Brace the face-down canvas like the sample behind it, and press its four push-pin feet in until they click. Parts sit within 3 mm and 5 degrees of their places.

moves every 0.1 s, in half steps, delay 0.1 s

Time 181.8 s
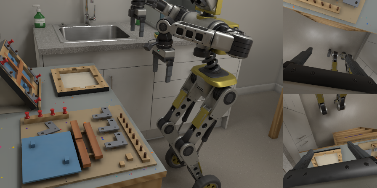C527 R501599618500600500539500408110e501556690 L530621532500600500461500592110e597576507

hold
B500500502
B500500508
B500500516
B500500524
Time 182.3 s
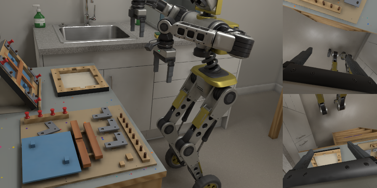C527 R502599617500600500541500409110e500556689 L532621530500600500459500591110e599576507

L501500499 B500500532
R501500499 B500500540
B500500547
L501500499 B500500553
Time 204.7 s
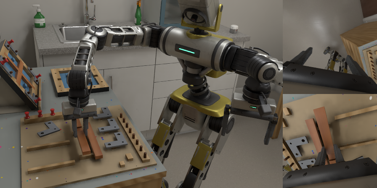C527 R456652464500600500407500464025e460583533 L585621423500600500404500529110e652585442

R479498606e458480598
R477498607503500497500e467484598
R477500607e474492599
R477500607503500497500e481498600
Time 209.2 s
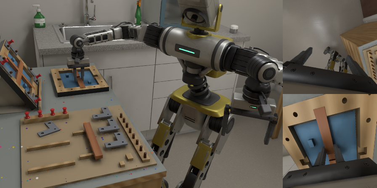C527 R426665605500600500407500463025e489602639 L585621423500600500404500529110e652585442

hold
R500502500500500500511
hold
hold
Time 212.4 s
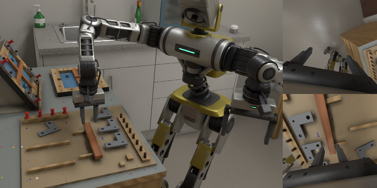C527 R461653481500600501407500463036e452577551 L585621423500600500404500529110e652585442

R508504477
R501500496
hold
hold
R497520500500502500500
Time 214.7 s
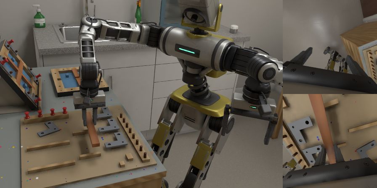C527 R461652482499600499404499472025e452578549 L585621423500600500404500529110e652585442

R473498609500534503500e484486603
R473500609500536503500
R474500607500536503500
R474500607500534503500
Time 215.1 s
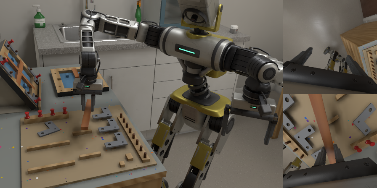C527 R456651506497600500400497498025e449575572 L585621423500600500404500529110e652585442

R473500609501534501500
R474500607501534501500
R474500607502534504500
R474500607502534504500
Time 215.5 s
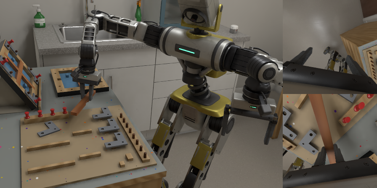C527 R450651530495600500403495524025e452579597 L585621423500600500404500529110e652585442

R474498607501534501500
R473498609501536501500
R473500609503536503500
R473500609503534503500
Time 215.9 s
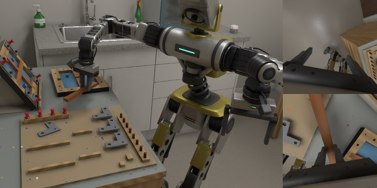C527 R444650554494600502413494549025e464589620 L585621423500600500404500529110e652585442

R473500609503534503500
R475500610503534503500
R475498610503534503500
R474498607503534503500e564528534
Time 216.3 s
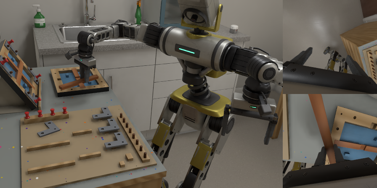C527 R439650578493600505429491570025e480598634 L585621423500600500404500529110e652585442

R474500607503534503500e556526525
R474500607503536503500e552522521
R474502604503534503500
R477508596503530503500
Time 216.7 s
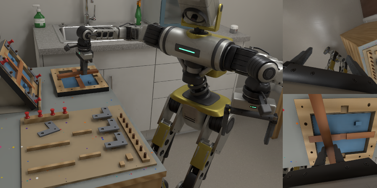C527 R433650602493599508450489586025e493604640 L585621423500600500404500529110e652585442

R483524569503522503500
R492538539501512501500e511508502
R495528514
hold
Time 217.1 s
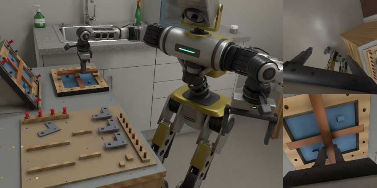C527 R431656615494599511463488592025e498605642 L585621423500600500404500529110e652585442

hold
R501500499
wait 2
R500512500
R501522499499502501500
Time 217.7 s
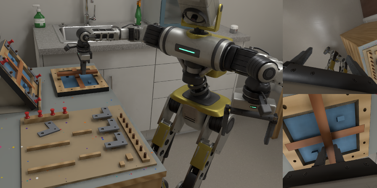C527 R430656615494599511463488592025e498605642 L585621423500600500404500529110e652585442

R501522499
R500516500
R501508501
R504502501
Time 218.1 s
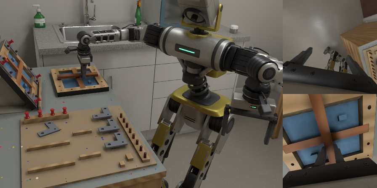C527 R430661615493599510464488592025e498606642 L585621423500600500404500529110e652585442

R501502501503500497500
R501504501503500494500
R501502499
R503500494499500499500
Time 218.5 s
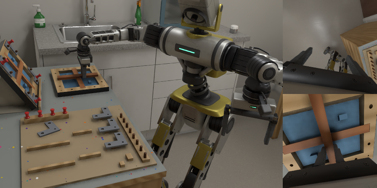C527 R431662615495599511464488592025e498605642 L585621423500600500404500529110e652585442

R503502494488500495500e500512497
R501506499476500491500
R500510500476500494500
R500510500483500501500
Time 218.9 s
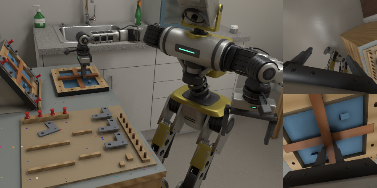C527 R431662614499600502463498593025e498607642 L585621423500600500404500529110e652585442

R499506501
R494502503
R496502502506500500500
R499502501513500498500
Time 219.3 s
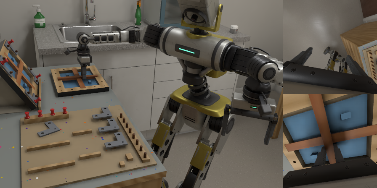C527 R431664615499600494463505593025e499608642 L585621423500600500404500529110e652585442

R500502500
hold
hold
hold
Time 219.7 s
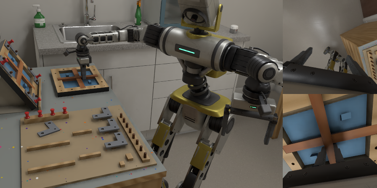C527 R431664615500600500463500593025e497607642 L585621423500600500404500529110e652585442

R500504500
R500506500500500500511
R500504500
hold
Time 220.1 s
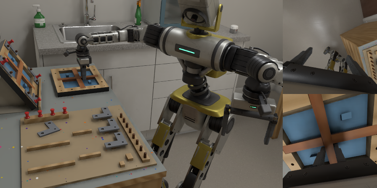C527 R431665615500600500463500593036e497607642 L585621423500600500404500529110e652585442

hold
R500498500
R500486500
R501468496e500500500
R508446477e500500500
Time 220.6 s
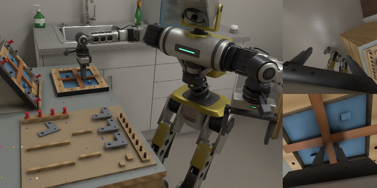C527 R431663615500600500463500593036e497606642 L585621423500600500404500529110e652585442

R515434457500500500503e491496498
R527454430e489494498
R533484408499500501500e484500494
R537498398e476498491
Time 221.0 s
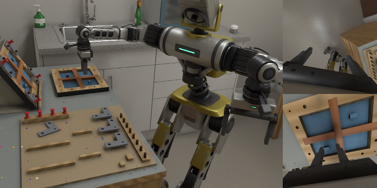C527 R435652603499600500463500593039e496606641 L585621423500600500404500529110e652585442

R537500398499500501504e466492487
R537500398e455484483
R538500397499500501500e448482477
R538502397e439478468
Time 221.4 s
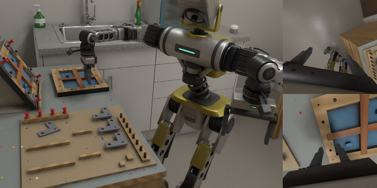C527 R443652580498600500463500593043e489604638 L585621423500600500404500529110e652585442

R537500398499502501503
R537500398499502501500
R537500398499500501500
R537500398499500501500
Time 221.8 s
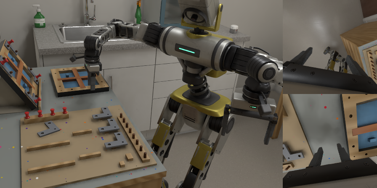C527 R451652557496600500463499593046e473596629 L585621423500600500404500529110e652585442

R537500398
R537500398496500502500
R536500397
R536500397497502503500
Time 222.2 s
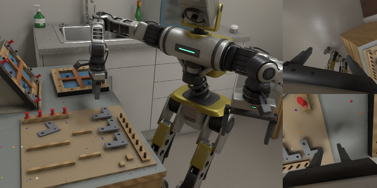C527 R460652535495600498463500593046e457583609 L585621423500600500404500529110e652585442

R534504401
R527516421
R518526446
R509520473
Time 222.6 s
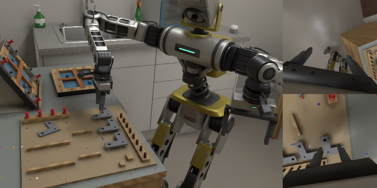C527 R467655516494600498464499593046e449577584 L585621422500600500404500529110e652585442

hold
hold
hold
R499518499
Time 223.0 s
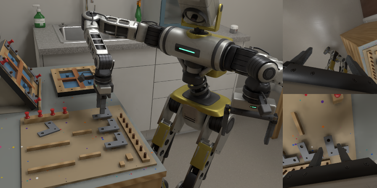C527 R467656514494600498464500593046e449578579 L585621423500600500404500529110e652585442

R499536499
R499534499
R500522500
R500512500
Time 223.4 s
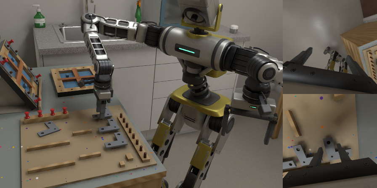C527 R467662513494600498464500593046e448580578 L585621423500600500404500529110e652585442

hold
hold
R500498500500500500460
R500498500500500500460
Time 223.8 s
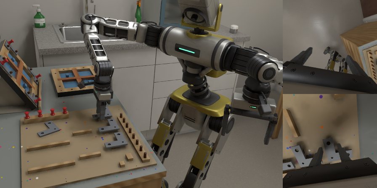C527 R467663514494600498464500593046e448581578 L585621423500600500404500529110e652585442

R500500500500500500462
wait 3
R500492500
R499478501500498500500
R491452519500492500500
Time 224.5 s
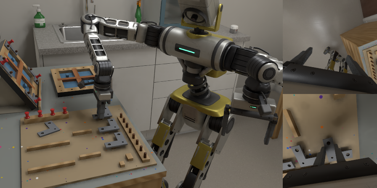C527 R467663514494600498464500593029e448581578 L585621423500600500404500529110e652585442

R479436540500486500500
R464454565500476500500
R455482584500470500500
R451498594500466500500
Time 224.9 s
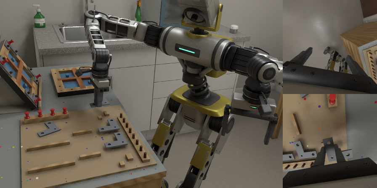C527 R463652522494600497454500589029e450579592 L585621423500600500404500529110e652585442

R454500597501464501500
R456500598501464501500
R458500598500464500500
R461502598500464500500e575552583
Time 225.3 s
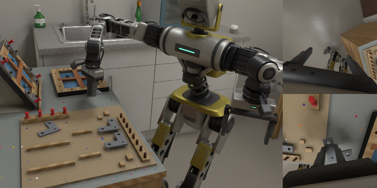C527 R452651543495600495432500574029e462588617 L585621423500600500404500529110e652585442

R464502600501464501500e576556568
R469500602503464500500
R471500602503464500500
R474500604501464501500
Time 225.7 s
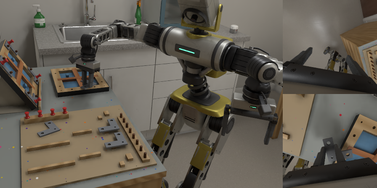C527 R445652565496600494415500553029e479599633 L585621423500600500404500529110e652585442

R477500604500464500500e566526531
R481500605500464500500e560522523
R484500605501464501500e556516519
R489500607501464501500e546504515
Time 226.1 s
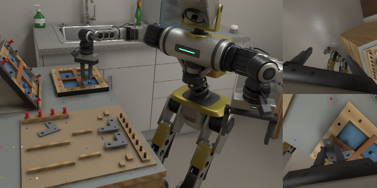C527 R440652588498600492404500528029e494605641 L585621423500600500404500529110e652585442

R490500605501462501500e542500514
R494500606503462500500e534500510
R497500606501464499500e533500509
R501500605500466500500
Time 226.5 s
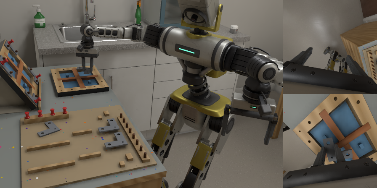C527 R438652612500600493400500501029e504606644 L585621423500600500404500529110e652585442

R504500605501464501500
R507502604501464501500e519490506
R507508599500468500500e513494504
R504522572500476500500e507498501
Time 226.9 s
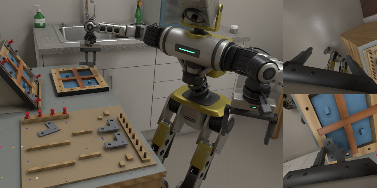C527 R439652636502600493403500475029e509604645 L585621423500600500404500529110e652585442

R502534542503486500500e501506499
R502526518503492500500e501506499
hold
R500500500
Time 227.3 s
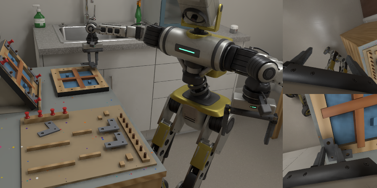C527 R440657647503600494407500463029e510604645 L585621423500600500404500529110e652585442

hold
R499502499
R499514499
R499526499
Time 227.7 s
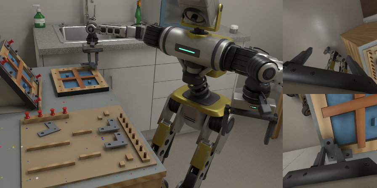C527 R440658647503600494407500463029e510604645 L585621423500600500404500529110e652585442

R500524500
R499514501499500501513
R500506500
hold
